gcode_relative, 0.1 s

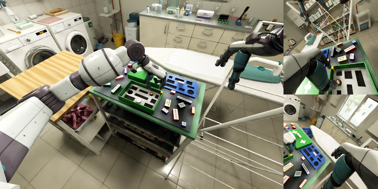R 605 -281 277, 0 0 -100, 100 0 0, 119, tips 21 -14 152, 30 130 154, 6 130 155. L 662 -4 93, 0 0 -100, -13 99 0, 29, tips 22 -24 153, 22 -92 155, 9 -54 92. Camera 193 12 575, 64 9 -77, 14 -99 0

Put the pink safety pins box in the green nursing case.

T2 G91 G1 X6.6 Y-23.8 Z-0.1 A0.0 B0.0 C-4.6 S28.9
